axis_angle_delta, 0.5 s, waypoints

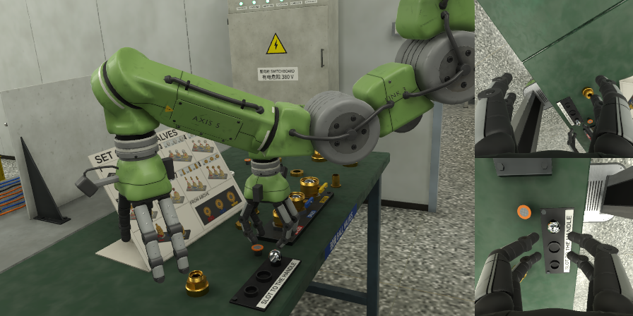R 372 108 84, 0 -1 -100, -100 0 0, 44, tips 19 -30 147, 18 30 147, -18 30 146, -18 -30 147. L 414 433 214, 0 0 -100, 86 -51 0, 126, tips 18 74 147, 18 -74 147, -18 -74 147, -18 74 147. Base. Camera -12 891 532, 48 -83 -29, -88 -48 -8

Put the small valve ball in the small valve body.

right position: 0.1 -0.1 -1.7; rotation: 0.51 -0.14 0.85 0.5; gripper: 3.6; thumb: 0.0 0.4 -0.1; index: 0.0 -0.6 -0.1; middle: 0.0 -0.5 -0.1; ring: 0.0 0.5 -0.1
left position: 0.0 -0.1 0.0; rotation: 0.21 -0.97 0.12 0.2
base: 0.0 0.0 0.0
